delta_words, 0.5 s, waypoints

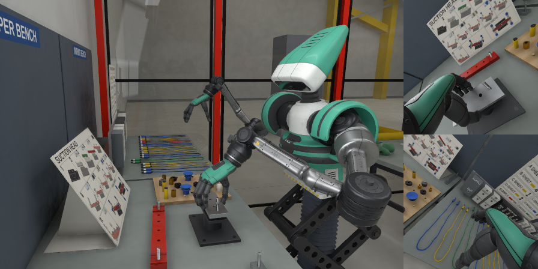R -18 239 1518, 0 100 0, -98 0 -22, 96, tips 15 -12 123, 21 106 124, 4 106 125, -13 107 122, -28 104 102. L 35 385 855, 1 100 2, 98 -1 21, 51, tips 15 -14 124, 21 -79 125, 4 -80 125, -13 -80 122, -27 -76 110. Base. Camera 463, 0 20 98, 100 -1 0

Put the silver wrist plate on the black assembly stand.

R right 0t500500500 L right 1 down 6 away 1 tipaway 0 close 15t501477496i500513498m500506499r500504500l500500500 B500500500
